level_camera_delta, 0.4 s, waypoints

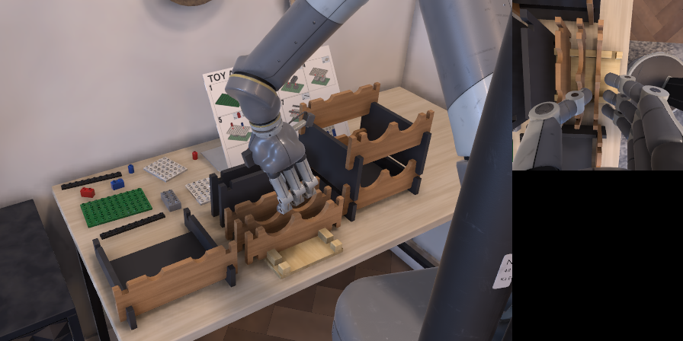R 68 631 861, 25 96 15, 51 0 -86, 17, tips 0 -21 176, 30 19 178, 0 19 178, -30 19 178. Camera 797, 0 56 83, 100 0 0

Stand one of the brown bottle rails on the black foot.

R501600499499500500499t500500500i500500500m500500500r500499500
